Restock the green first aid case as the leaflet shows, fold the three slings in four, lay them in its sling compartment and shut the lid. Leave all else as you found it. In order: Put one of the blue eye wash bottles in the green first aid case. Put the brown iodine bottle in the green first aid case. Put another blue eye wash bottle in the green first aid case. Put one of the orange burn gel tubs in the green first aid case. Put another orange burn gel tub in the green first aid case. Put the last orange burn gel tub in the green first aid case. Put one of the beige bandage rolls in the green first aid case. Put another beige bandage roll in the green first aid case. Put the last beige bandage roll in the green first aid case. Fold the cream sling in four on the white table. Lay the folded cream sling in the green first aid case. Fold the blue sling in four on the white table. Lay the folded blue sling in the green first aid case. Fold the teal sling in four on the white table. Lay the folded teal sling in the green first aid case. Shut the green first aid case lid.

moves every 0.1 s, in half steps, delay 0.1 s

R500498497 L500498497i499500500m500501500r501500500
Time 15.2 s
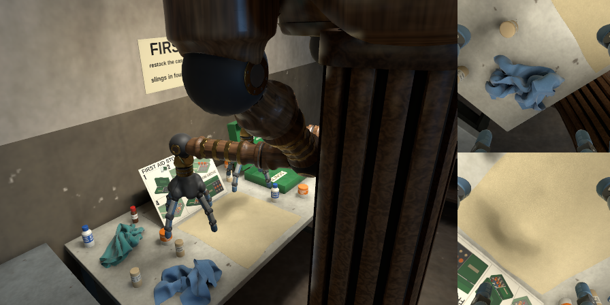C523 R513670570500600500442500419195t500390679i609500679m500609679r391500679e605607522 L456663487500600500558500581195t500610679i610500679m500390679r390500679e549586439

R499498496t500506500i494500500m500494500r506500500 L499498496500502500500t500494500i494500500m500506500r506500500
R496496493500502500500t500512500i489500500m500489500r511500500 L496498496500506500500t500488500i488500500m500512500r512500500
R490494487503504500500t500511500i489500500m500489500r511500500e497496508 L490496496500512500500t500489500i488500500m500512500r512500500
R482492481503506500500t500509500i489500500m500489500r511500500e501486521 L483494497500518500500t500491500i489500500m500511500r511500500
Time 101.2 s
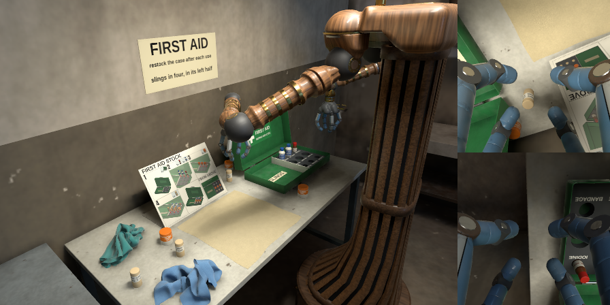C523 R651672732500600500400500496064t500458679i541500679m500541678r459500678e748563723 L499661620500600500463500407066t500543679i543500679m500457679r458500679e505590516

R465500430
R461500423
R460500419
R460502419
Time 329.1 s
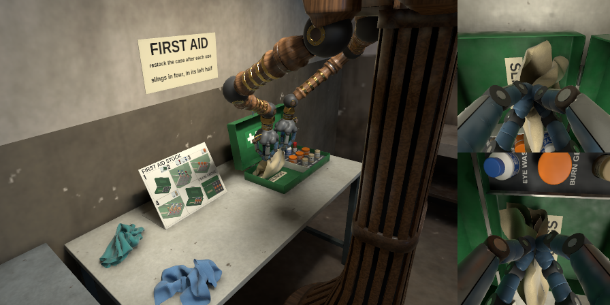C523 R571680679486599503506504400001t500491679i513503679m502511678r489498677e661544678 L542680647495599514400496495000t500506679i510498680m502488677r488500678e504564553

R523520478e528540478 L523522475
R523522478 L521522476
R521522476 L520522478
R520522478 L521524476
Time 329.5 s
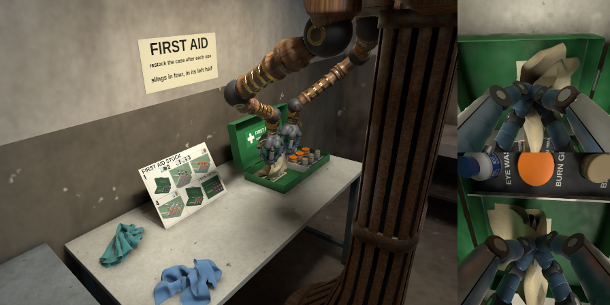C523 R576685675485599504506504400001t500491679i513503679m502511678r489498677e669552673 L547686642495599514400495495000t500506679i510498680m502488677r488500678e505567551

R521522476 L521522476501500501500
R523522475 L523522475
R521520476 L521520476
R523520475 L521520476e511508503
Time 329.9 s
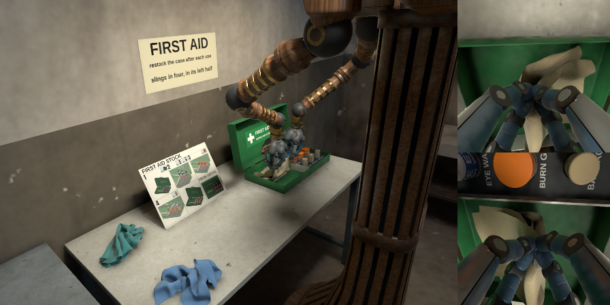C523 R580691670485599504506505400001t500491679i513503679m502511678r489498677e672556670 L551691638494599514400495495000t500506679i510498680m502488677r488500678e507571550

R523520475 L523520475500500497500
R521520476 L523520475
R523520475499500499500e517528477 L523520475
R523520475e529538466 L521520476499500499500
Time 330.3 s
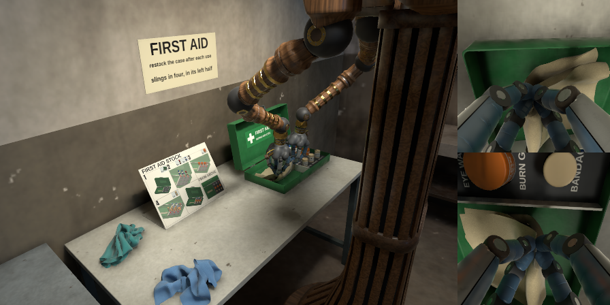C523 R585696665485599504506504400001t500491679i513503679m502511678r489498677e675559667 L556696633495599514400496495000t500506679i510498680m502488677r488500678e508574549

R524518476500500497500e523530472 L524518476
R524516476 L526516475
R521514476499500499500 L521514476499500499500
R519510479 L519512479
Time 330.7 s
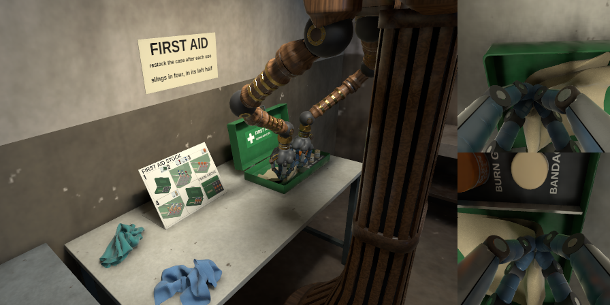C523 R590700661487599503506504400001t500491679i513503679m502511678r489498677e681565661 L561700629496599513400497495000t500506679i510498680m502488677r488500678e510577547

R513506485 L513506485
R507502490 L509502489
R506500494499500499500 L503500494499500499500
L501500496
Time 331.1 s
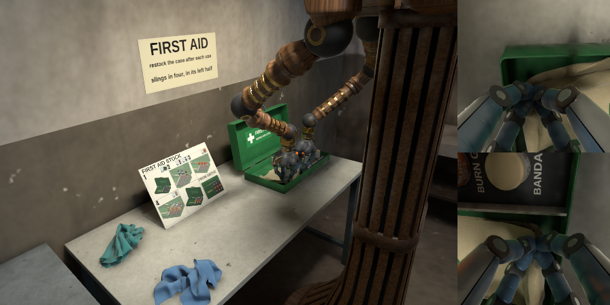C523 R593702657487599502506503400001t500491679i513503679m502511678r489498677e683566660 L565703625497599513400497495000t500506679i510498680m502488677r488500678e511578547

hold
hold
R500498497
hold
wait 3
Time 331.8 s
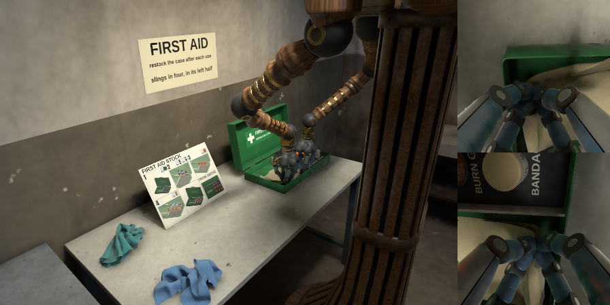C523 R594703657488599501506502400001t500491679i513503679m502511678r489498677e683566660 L565703625497599512400498495000t500506679i510498680m502488677r488500678e511579547

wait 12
Rt500519487i474497481m498474481r522502484 Lt500482487i470502478m498523484r526500482
Rt500501495i492497492m498493492r505502494 Lt500500495i492502490m498505494r507500492
Rt500486499i511497499m498512499r487502501 Lt500515500i517502501m498488501r489500499
Rt500485501i515497501m498517501r483502503 Lt500518501i517501499m498483503r484499501
Rt500483501i517498502m498520503r482502504 Lt500515502m498481505r482499503
Rt500490501i510500502m499511502r490500502 Lt500510501i508500500m499490503r490499503
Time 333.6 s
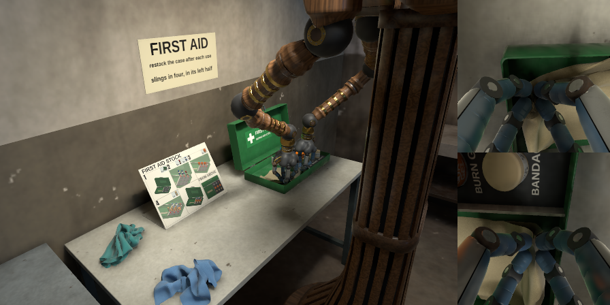C523 R594703657488599501506502400019t500480678i520500677m501519676r480500677e683566660 L565703625497599512400498495018t500518678i520500679m500480677r481501677e511579547

Rt500496500i503500501m500503501r497500501 Lt500505500m500497501r497500501
Rr501500500 Lm500501500
hold
Rm500499500
R500496497 L500496497
hold
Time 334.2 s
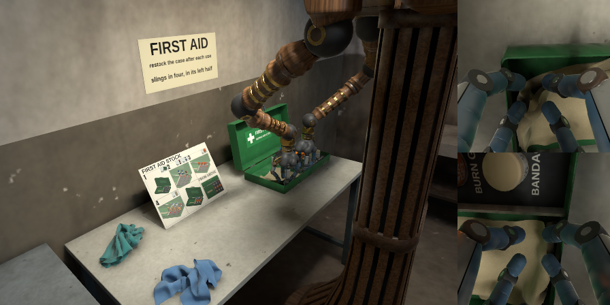C523 R594703657488599501506502400038t500471679i529500679m500529679r472500679e683566660 L565703625497599512400498495037t500529679i528500679m500472679r471500679e511579547

hold
R500496497 L500496497
hold
R501496499 L501496499
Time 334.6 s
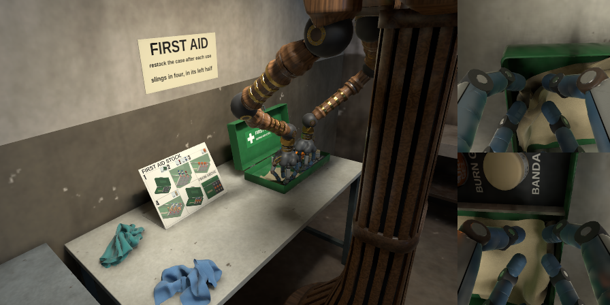C523 R594702657488599501506502400038t500471679i529500679m500528679r472500679e683566660 L565702625497599512400498495037t500529679i528500679m500472679r471500679e511578546

R501496499
R500496497 L500496497
R500496497
R500496497 L500496497
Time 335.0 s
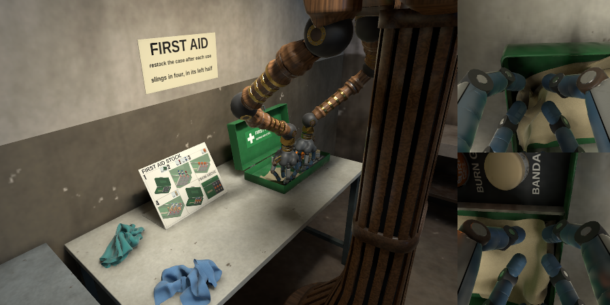C523 R594702657488599501506502400038t500471679i529500679m500528679r472500679e683565660 L565702625497599512400498495037t500529679i528500679m500472679r471500679e511578547

R500496497 L501496496
R501494499 L500494497
R501492499 L500492497
R501486499 L499488496
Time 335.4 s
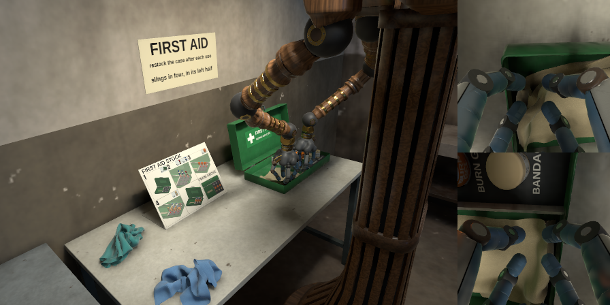C523 R594701657488599501506502400038t500471679i529500679m500528679r472500679e683565660 L565701625497599512400498495037t500529679i528500679m500472679r471500679e511578547

R501476499 L497476494
R501464501 L496462496
R501452504499500499500 L493452496499500499500e477474506
R503444506499500496500 L492446494e475470505
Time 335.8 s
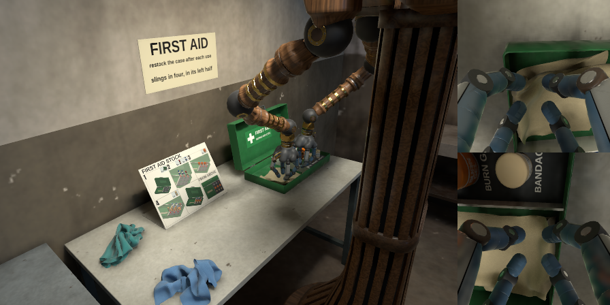C523 R594696658488599502506502400038t500471679i529500679m500528679r472500679e684562662 L564696625497599512400498495037t500529679i528500679m500472679r471500679e507576546

R504444504 L492444494497500497500e475472503
R504444504499500499500 L493444493
R504444504497500497500 L494444491496500499500
R504444504499500496500e503462514 L493444493
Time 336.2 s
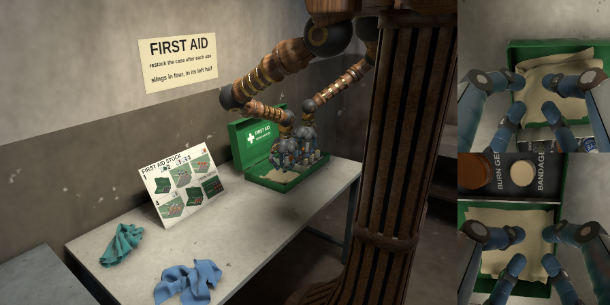C523 R595682660490599501506501400037t500471679i529500679m500528679r472500679e686553665 L562683624499599511400499495037t500529679i528500679m500472679r471500679e501570545

R504448504 L494448494496500499500
R504454504500500497500 L494454494
R503466500 L497466494
R503478500499500499500 L499478496497500500500
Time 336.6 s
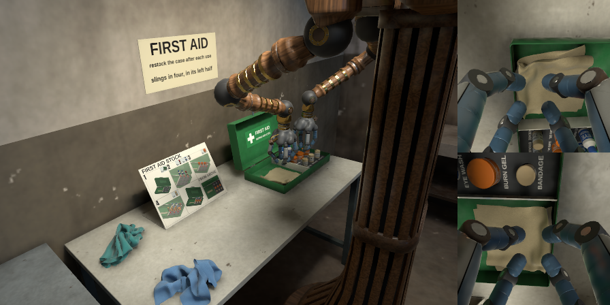C523 R596672661492600501506501400037t500471679i529500679m500528679r472500679e688544667 L561672623500600508400500495037t500529679i528500679m500472679r471500679e496564545

R501488499 L500488497
hold
hold
L496498490500498500500i501500500m500499500
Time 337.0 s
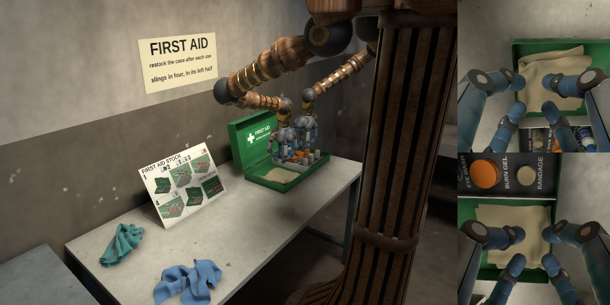C523 R596670662492600500506500400037t500471679i529500679m500528679r472500679e688542668 L561670623500600507400500495037t500529679i528500679m500472679r471500679e495563545

L490496482500492500500t500506500i507500500m500494500r494500500e490498493
L483496469500484500500t500512500i512500500m500488500r489500500e482500481
L473494459499478499500t500516500i517500500m500484500r484500500e473506467
L469494449499474499500t500517500i518500500m500482500r482500500e469508457
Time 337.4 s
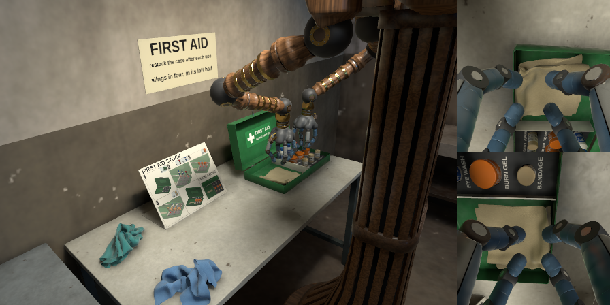C523 R596670662492600500506500400037t500471679i529500679m500528679r472500679e688542668 L558669618499600507401500486053t500537679i536500679m500464679r465500679e492563542

L466494443499470499500t500517500i519500500m500481500r481500500e466510452
L462494442499468499500t500518500i519500500m500481500r481500500e468512447
L462494442497468500500t500518500i519500500m500481500r481500500e469510446
L462492442496468499500t500518500i519500500m500481500r481500500e472508446
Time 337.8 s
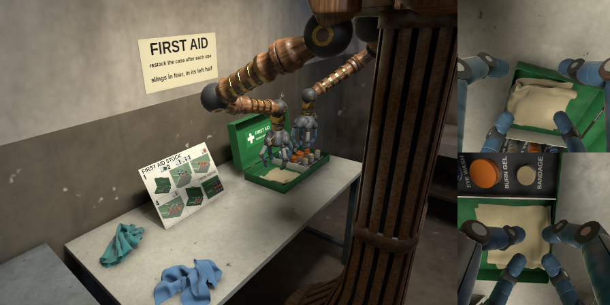C523 R596670662492600500506500400037t500471679i529500679m500528679r472500679e688542668 L551668608499600506406501466092t500556679i555500679m500445679r445500679e484565530

L465494442496468499500t500517500i519500500m500481500r481500500e472508443
L465494442499468499500t500517500i518500500m500482500r481500500e474510442
L464494440497470500500
L462494442496470499500
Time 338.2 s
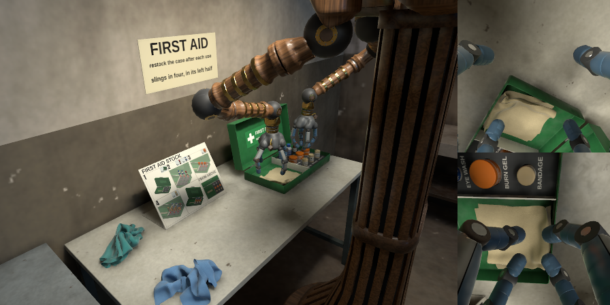C523 R596670662492600500506500400037t500471679i529500679m500528679r472500679e688542668 L542667593499600505419502441142t500581679i580500679m500420679r419500679e478567516

L462494442496468499500
L462492442497468500500
L464492443497468500500
L464494440497468500500e485500436
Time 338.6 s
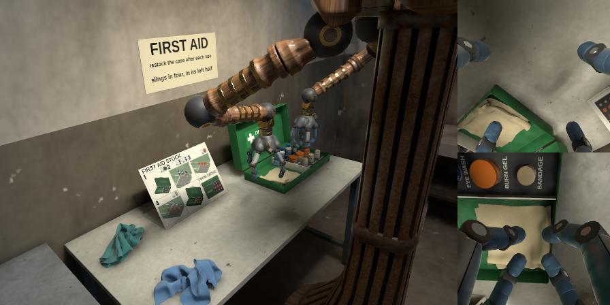C523 R596670662492600500506500400037t500471679i529500679m500528679r472500679e688542668 L534665581499600502436501423149t500584679i584500679m500416679r415500679e473569501

L464494440499470499500
L462494442499468499500
L464496440496468499500
L465498436497470500500
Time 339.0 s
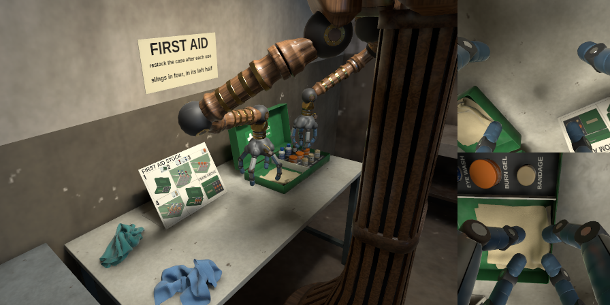C523 R596670662492600500506500400037t500471679i529500679m500528679r472500679e688542668 L526664568500600501458501409149t500584679i584500679m500416679r415500679e471570484

L465500433499468501500
L465502430500468500500
L467504429499468499500e503492418
L465504428499468499500
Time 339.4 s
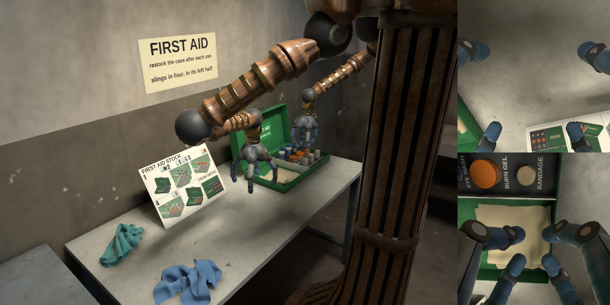C523 R596670662492600500506500400037t500471679i529500679m500528679r472500679e688542668 L518665553500600501481501402149t500584679i584500679m500416679r415500679e471570465

L465504428499470501500
L465504430499470501500
L465502430500468500500
L467502429500468500500
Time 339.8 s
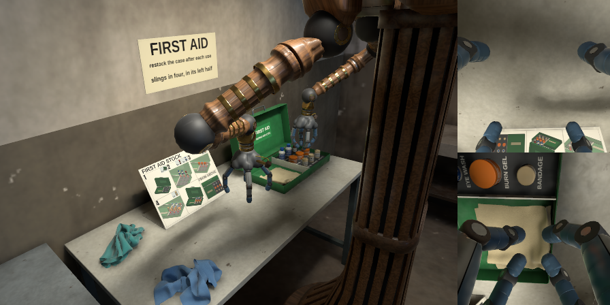C523 R596670662492600500506500400037t500471679i529500679m500528679r472500679e688542668 L510665538500600500506500400149t500584679i584500679m500416679r415500679e474568445

L465504428500468500500
L465504428499468499500
L465504428497468500500
L467504429499468501500
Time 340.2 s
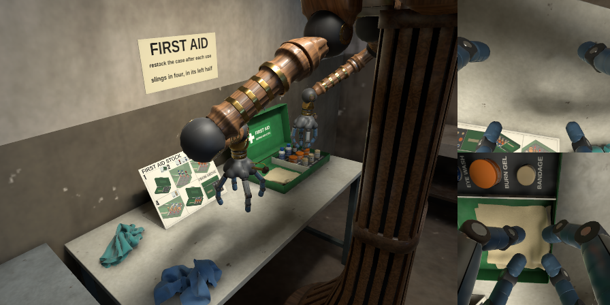C523 R596670661492600500506500400037t500471679i529500679m500528679r472500679e688542668 L503666522500600500531500405149t500584679i584500679m500416679r415500679e481566426

L467504429500468500500
L467504429500468500500
L465504430500470500500
L467504429500470500500
